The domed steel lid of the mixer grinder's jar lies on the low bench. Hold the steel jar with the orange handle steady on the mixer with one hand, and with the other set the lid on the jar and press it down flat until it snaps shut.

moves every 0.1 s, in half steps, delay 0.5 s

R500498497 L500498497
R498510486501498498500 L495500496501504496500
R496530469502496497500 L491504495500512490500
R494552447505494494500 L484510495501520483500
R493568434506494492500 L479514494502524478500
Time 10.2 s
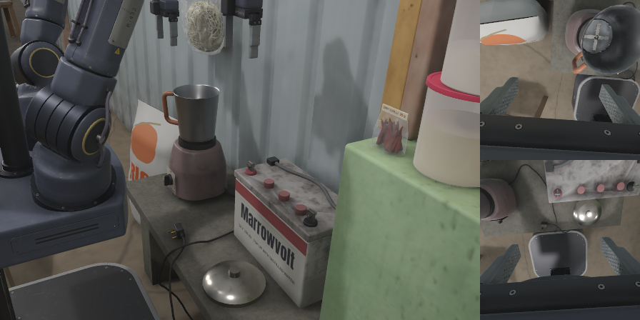C527 R502564515500600500548500412110e461500449 L444580614500600500548500413110e388504561

R491578430509492492500 L478516493501528476500
R491582430507492491500 L478518493500530474500
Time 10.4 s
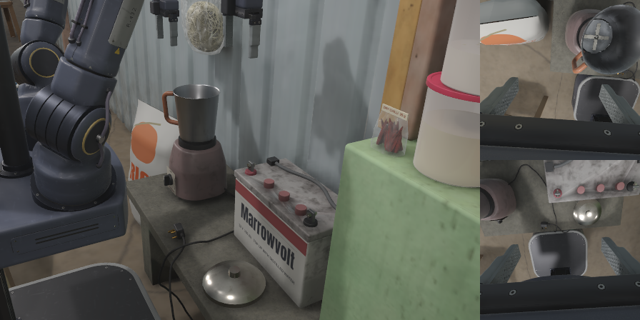C527 R502564515500600500549500413110e461501449 L444580613500600500548500412110e388504561

R491586430507492491500 L478520493500530474500
R492586435507492491500 L481520492500528474500
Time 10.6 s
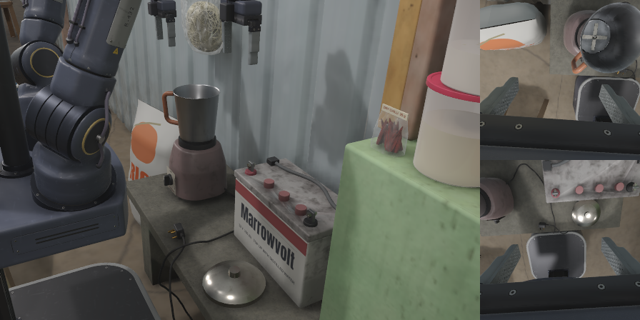C527 R502568511502600501550500414110e460500446 L443581613505600500543498410110e386503560

R492588438507492491500 L481520492500528474500
R494590442506490492500 L482522491501530476500
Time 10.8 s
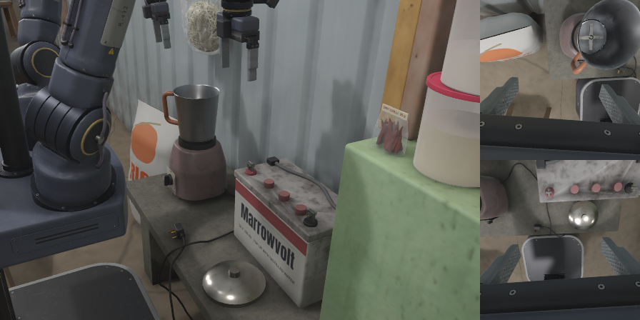C527 R501576504505600504552501415110e458498439 L441583613513599500534495406110e382502559

R495592445508490493500 L483522492501530476500
R496596446507492491500 L483524492500530474500
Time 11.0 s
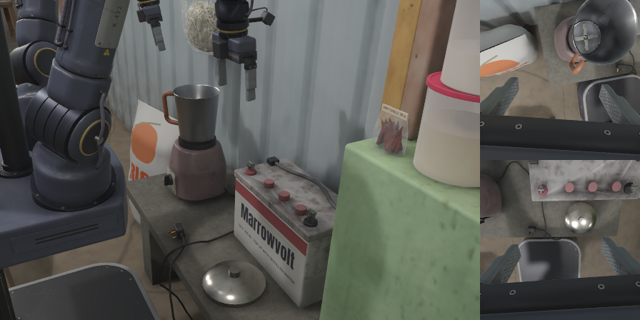C527 R500585497508599506555501416110e457497433 L439585612522597497523492403110e378502558

R495598451507492491500 L485526493500530474500
R495600455507492491500 L488526493500530474500
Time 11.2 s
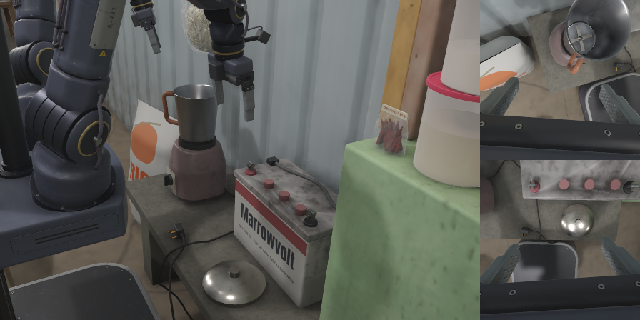C527 R499595490511599510557502418110e456497429 L437587611531595494512490401110e376501557

R495600461507492491500 L492528491500530474500
R494602465507492491500 L493528492501530473500
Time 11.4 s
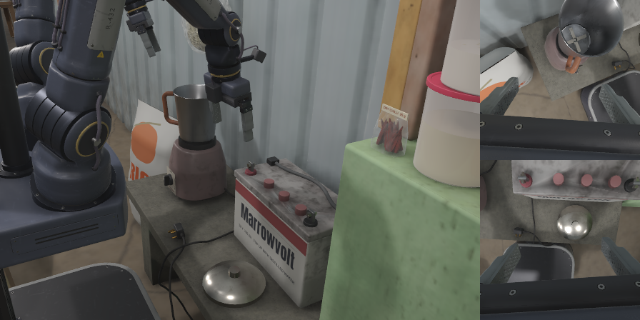C527 R499604485513598512561502421110e456497427 L435590611538592491500490401110e374501557

R495602471509492492500 L495528493501528476500
R498604473509492489500 L495526493500526477500
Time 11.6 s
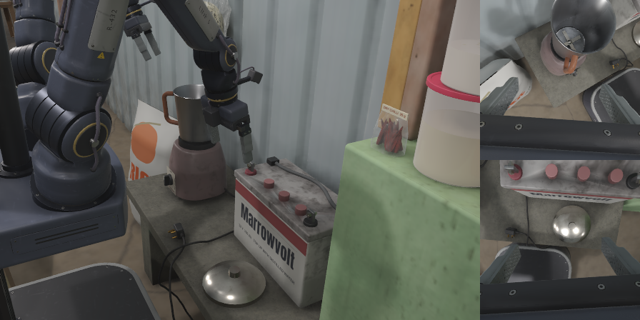C527 R499615479516597515563502422110e459498428 L433593610545588486489490401110e373502558

R500604477509492489500 L498520493499522482500
R501604483507490491500 L498514496501516486500
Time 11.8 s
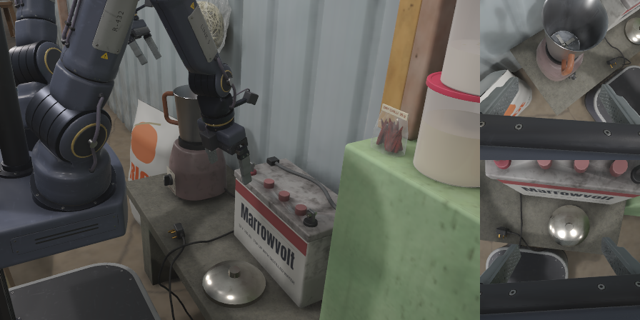C527 R498626475519597518565502424110e463499432 L432596610551584481477492403110e373504561

R501604486507492491500 L500508497502510491500
R499596492507492491500 L500504497501506496500
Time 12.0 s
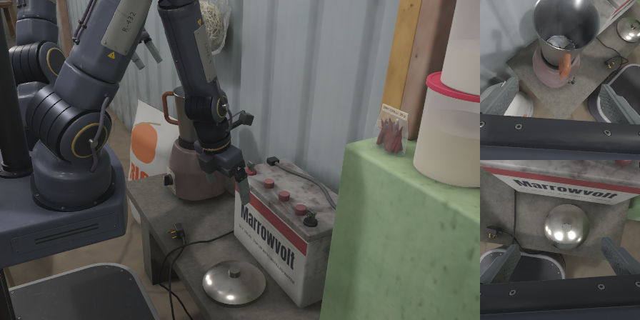C527 R497636471521595521568502426110e469503442 L432599609557578475466494406110e373506565

R498582496506494492500
R501562498505496494500
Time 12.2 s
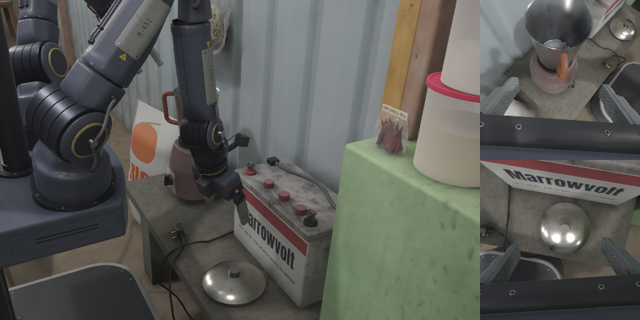C527 R497647469523594525570501428110e476512456 L431602608560574470458497409110e373509569

R501538498
R498516499501498498500
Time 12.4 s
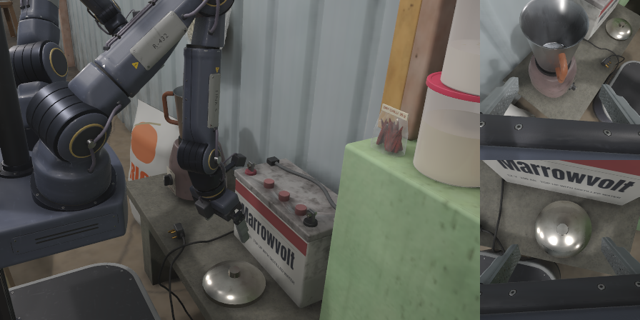C527 R497659467525593528573501431110e485525467 L431603608562571467453500412110e373511571

hold
L500498497
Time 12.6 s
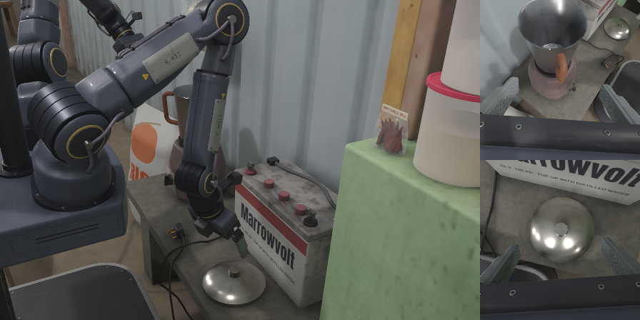C527 R497669467527591531574500433110e491539473 L431604608562571466451500413110e373512572

hold
hold
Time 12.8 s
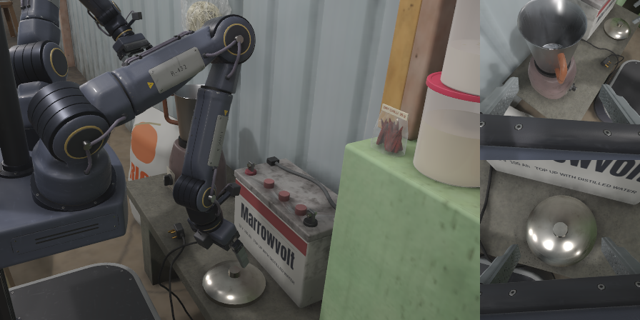C527 R497675466529590532575500434110e495549475 L431604608562571466451500413110e373512573

hold
R501498498 L498496496
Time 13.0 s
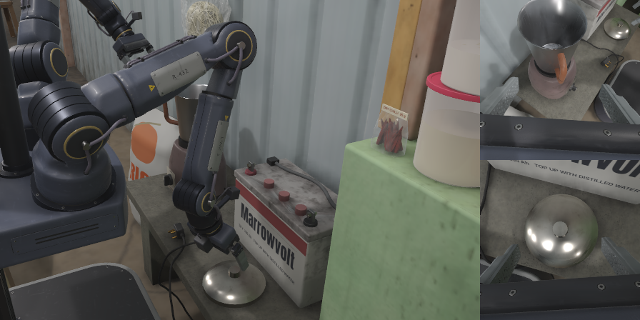C527 R497676466529590533576500434110e495552476 L431604608562571466451500413110e373512573

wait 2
L500498497
hold
R500502500502500501489 L500502497500500500486
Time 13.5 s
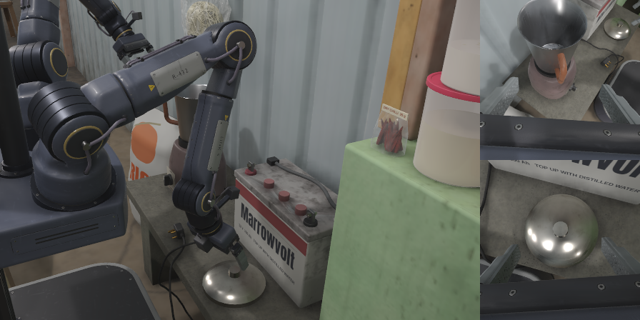C527 R497676467529590533576500434110e495552476 L431604608562571466451500413110e373512573

R503508502 L504518495
R507516508501500498477 L509538489500498500473
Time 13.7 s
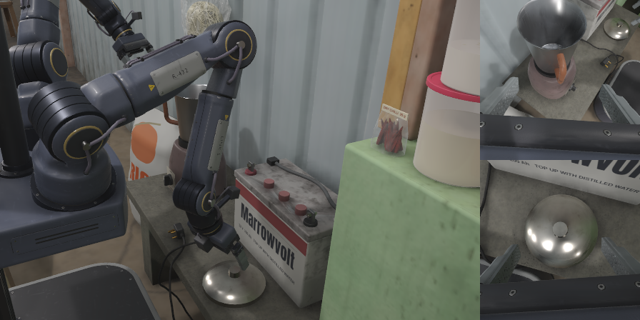C527 R497675466529590533575500434110e495551476 L431603608562571466451500413110e372511572

R513526513 L515558484
R515532514500500500484 L519568482501500498480
R513534513 L523570480501500498500
R510534513500500500488 L526566480503498500486
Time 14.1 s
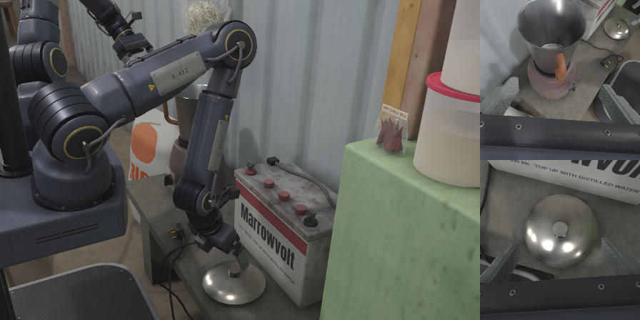C527 R497676467528590533575500434110e496552475 L431604608562571466451500413110e372511572

R511536511 L533566475
R508536509500500500491e500538510 L537562473500500500488
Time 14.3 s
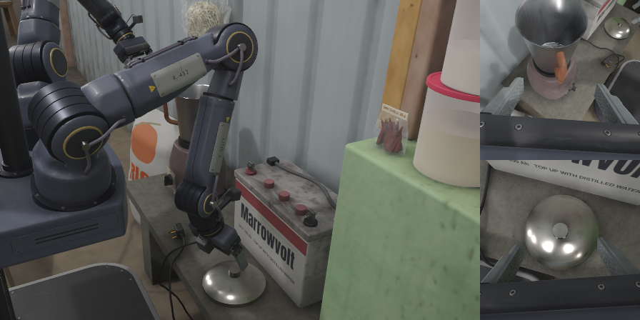C527 R498677467529590533575500434092e496553476 L432607607562571466452500412089e373513574

R505532507e500530510 L537552476500500500500
R505528507e499528507 L533542480
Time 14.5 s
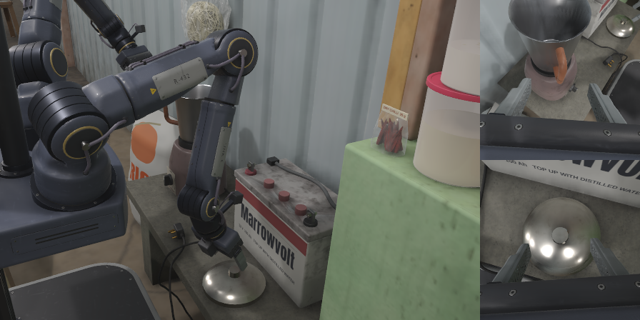C527 R500681469529590533575500434076e496556476 L434615605562570466452500412070e374516578

R503520502 L525528484
R502512501 L517516488
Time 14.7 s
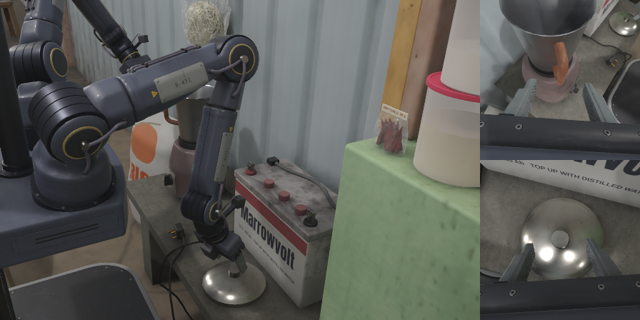C527 R501684471529590533575500434063e497559477 L437622603563570467452501412056e375519581

R501504498 L508504493
L502500497
